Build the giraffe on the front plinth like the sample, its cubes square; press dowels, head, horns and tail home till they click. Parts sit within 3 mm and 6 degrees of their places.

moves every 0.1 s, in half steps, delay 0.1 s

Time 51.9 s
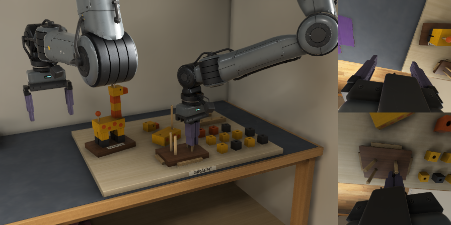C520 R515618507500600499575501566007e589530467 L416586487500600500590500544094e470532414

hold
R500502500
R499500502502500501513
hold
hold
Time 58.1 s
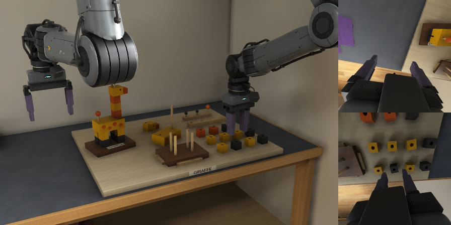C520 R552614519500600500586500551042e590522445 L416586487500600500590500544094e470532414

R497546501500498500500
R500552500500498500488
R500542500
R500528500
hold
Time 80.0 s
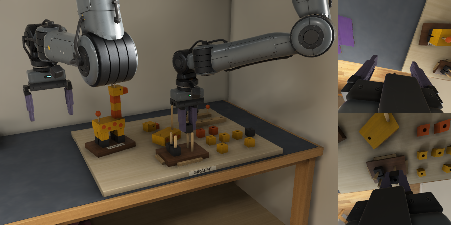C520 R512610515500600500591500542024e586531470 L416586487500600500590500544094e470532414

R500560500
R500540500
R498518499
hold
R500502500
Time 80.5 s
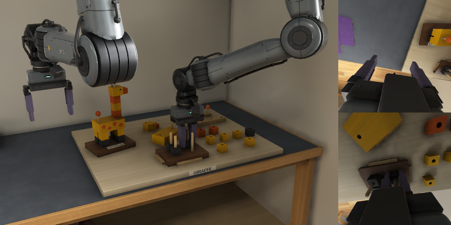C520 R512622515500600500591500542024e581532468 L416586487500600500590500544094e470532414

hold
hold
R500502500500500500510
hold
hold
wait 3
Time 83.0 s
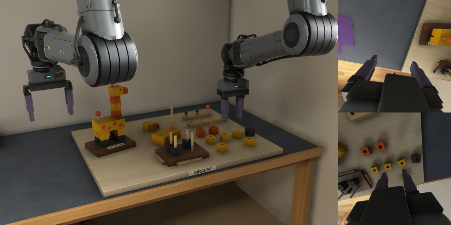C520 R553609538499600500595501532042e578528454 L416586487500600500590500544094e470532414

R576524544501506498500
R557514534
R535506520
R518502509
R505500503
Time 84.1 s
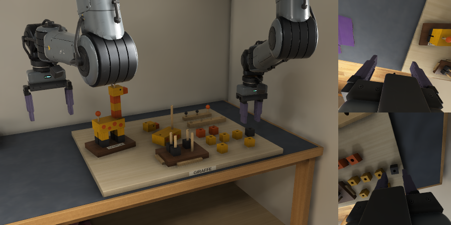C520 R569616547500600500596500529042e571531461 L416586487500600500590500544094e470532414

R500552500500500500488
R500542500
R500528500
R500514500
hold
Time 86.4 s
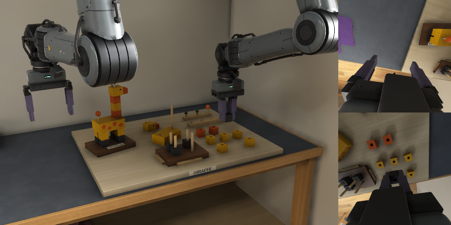C520 R543606530500600500594499535024e585527453 L416586487500600500590500544094e470532414

R408484439499492502500
R411488441499494502500
R419490447500494500500
R440494460
R463498476
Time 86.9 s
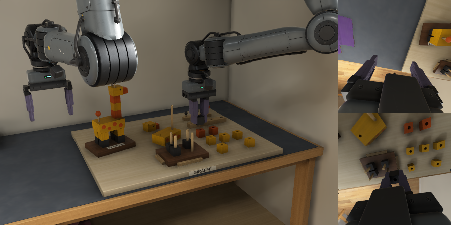C520 R521602515500600500592500540024e594529468 L416586487500600500590500544094e470532414

R481500488
hold
hold
hold
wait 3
R505506491
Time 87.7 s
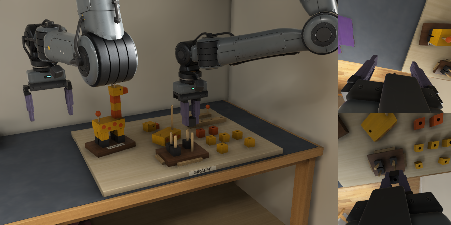C520 R514602510500600500591500541024e593530471 L416586487500600500590500544094e470532414

R508512484
R507518486
R504522493
R499522497
R500520500
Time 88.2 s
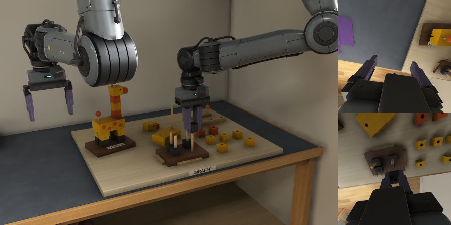C520 R515606507500600500591500541024e593529469 L416586487500600500590500544094e470532414

R500534500
R500550500
R500560500
R499560502
R499542502
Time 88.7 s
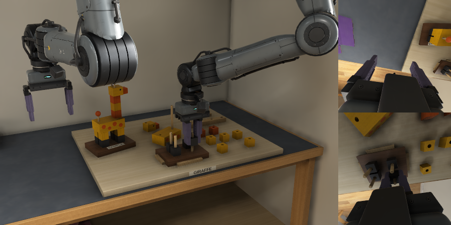C520 R515618507500600500591500541024e588530465 L416586487500600500590500544094e470532414

R500518500
R500504500
hold
hold
R500502500500500500510
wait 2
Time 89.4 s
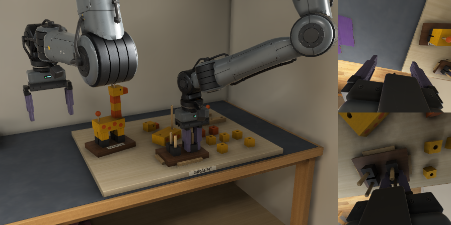C520 R515622507500600500591500541024e585530464 L416586487500600500590500544094e470532414

hold
hold
hold
R500478500
R500452500500500500508
R502428501500498500500
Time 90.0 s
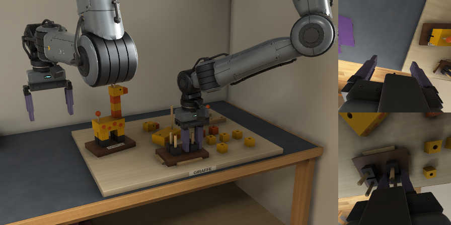C520 R515621507500600500591500541034e586530465 L416586487500600500590500544094e470532414

R506416501
R520428506500496500500
R536454509498494499500
R558490514498494499500
R575522521500492500500
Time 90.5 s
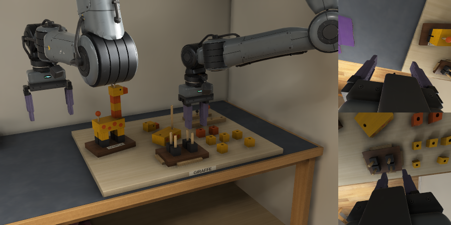C520 R520603509500600500590500544042e596528467 L416586487500600500590500544094e470532414

R579544521500492500500
R573552520500492500500
R552540513
R532526508501496498500
R516512504
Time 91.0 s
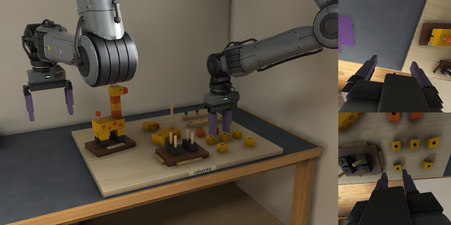C520 R538612513500600499587501550042e594524451 L416586487500600500590500544094e470532414

hold
R500500500
hold
hold
hold
R499514502
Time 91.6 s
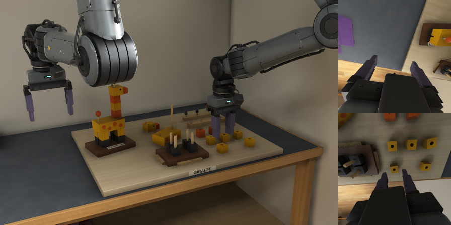C520 R540614514500600500586500551042e594523451 L416586487500600500590500544094e470532414

R497532501
R498546499500502500500
R500552500502502501488
R500542500
R500528500
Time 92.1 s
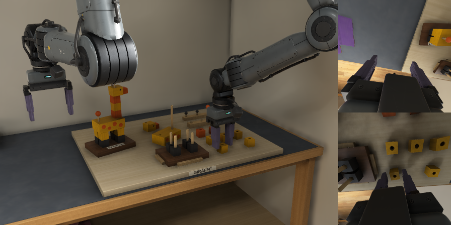C520 R540624514500600500587500550042e591525453 L416586487500600500590500544094e470532414

hold
hold
R500500500
R500500500498500499485
hold
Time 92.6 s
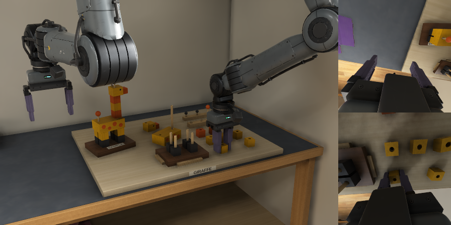C520 R540627514500600500587500550025e589526454 L416586487500600500590500544094e470532414

hold
hold
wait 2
R494480499
R483458498500502500500
R467436499500504500500
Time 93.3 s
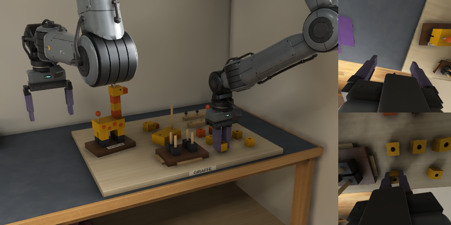C520 R539624514500600500587500550024e590526453 L416586487500600500590500544094e470532414

R451420499500504500500
R432418496500506500500
R420428494500506500500
R406444494500506500500
R400462493499506502500
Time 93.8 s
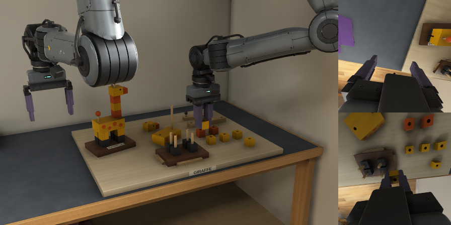C520 R524605513500600500589500546024e595528463 L416586487500600500590500544094e470532414

R400482493499506502500
R407498493
R431506494500502500500
R459508497
R483506498
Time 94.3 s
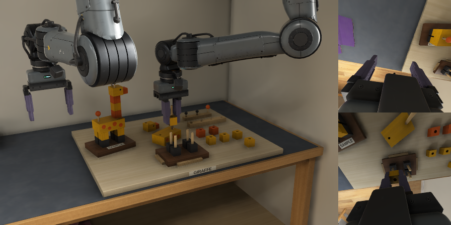C520 R499601511500600500591500542024e581533479 L416585487500600500590500544094e470532414

hold
hold
hold
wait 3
R505506491
R508512484
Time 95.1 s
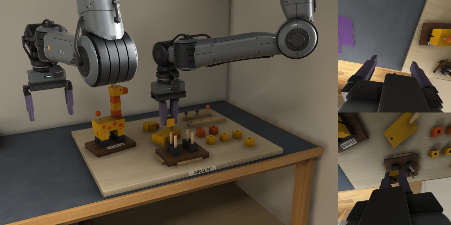C520 R498602511500600500591500542024e579533479 L416586487500600500590500544094e470532414

R509518487500502500500
R504522493
R500522496
R500520500
R502522501
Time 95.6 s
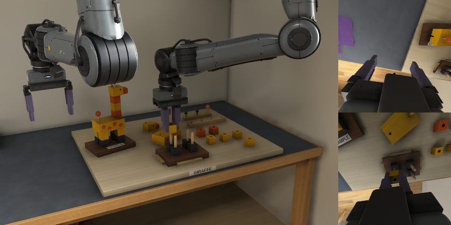C520 R499606508500600500591500541024e580533476 L416586487500600500590500544094e470532414

R500526500
R501532498
R500534500
R500524500
R500514500
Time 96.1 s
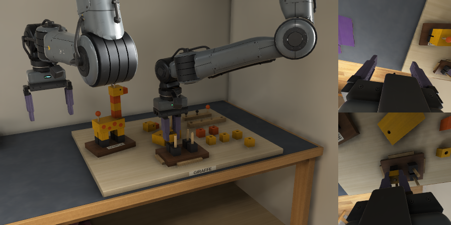C520 R499614508500600500591500541024e577533473 L416586487500600500590500544094e470532414

hold
hold
R500502500500500500510
hold
hold
hold
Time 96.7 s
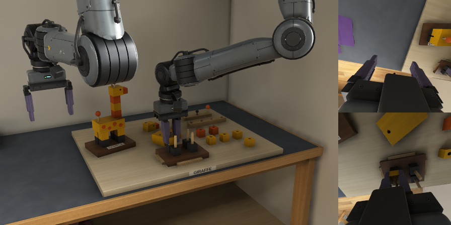C520 R499616508500600500591500541027e576533472 L416586487500600500590500544094e470532414

R500500500
hold
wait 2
R500480500
R500460500500500500508
R503444504
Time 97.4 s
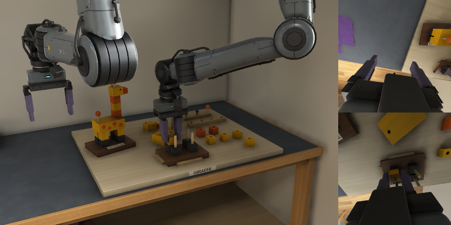C520 R499613508500600500591500541034e577533473 L416586487500600500590500544094e470532414

R510438507
R530450520
R552470534
R571494546
R579510552
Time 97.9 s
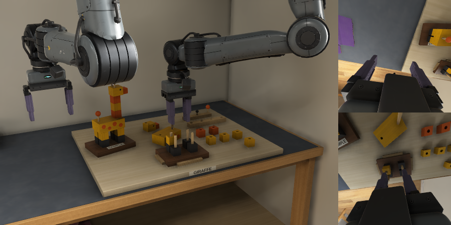C520 R507601514500600500591500541042e585532476 L416586487500600500590500544094e470532414

R581524553
R579534552500502500500
R571542546
R559544537
R541536526
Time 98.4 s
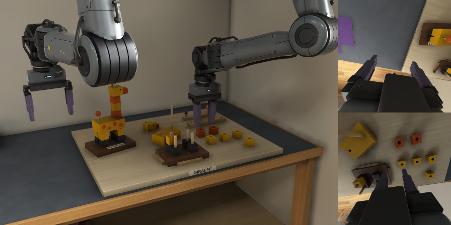C520 R528609528500600500592501540042e585530462 L416586487500600500590500544094e470532414

R523522516
R509510509
hold
hold
R500500500
hold
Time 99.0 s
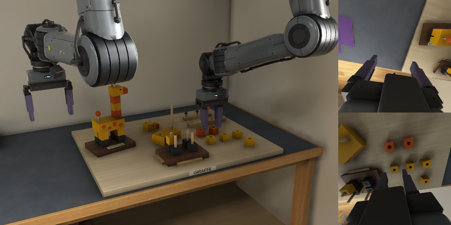C520 R533614531500600500592500540042e581530460 L416586487500600500590500544094e470532414

hold
R501516498500502500500
R501532498
R498546499500502500500
R499552502500502500488
R498542499500502500500
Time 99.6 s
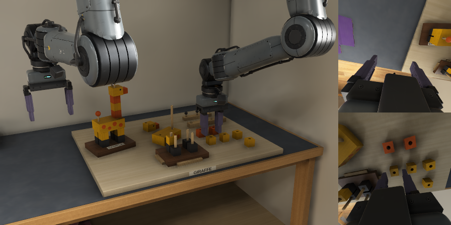C520 R533620531500600500592500539042e579530461 L416586487500600500590500544094e470532414

R500526500
R500514500
R500504500
hold
R500500500500500500485
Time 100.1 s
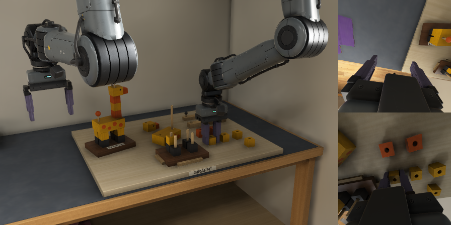C520 R533627531500600500592500538030e576531463 L416586487500600500590500544094e470532414

hold
hold
R500500500
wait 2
R496480495
R488456489
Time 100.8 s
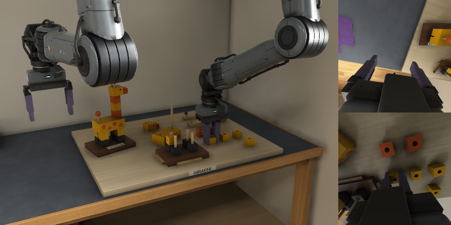C520 R533626530500600500592500538024e576531463 L416586487500600500590500544094e470532414

R476436481
R465422471500498500500
R450420461
R438428450498498499500
R429444441498498499500
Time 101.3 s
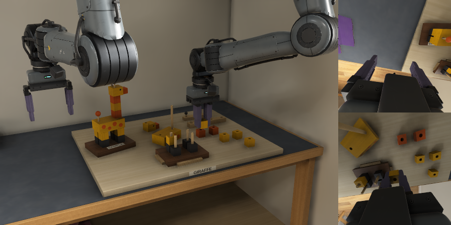C520 R523607523500600500592500539024e585530462 L416586487500600500590500544094e470532414

R425460436500498500500
R425482436500498500500
R431498442
R448508457497498501500
R468510475
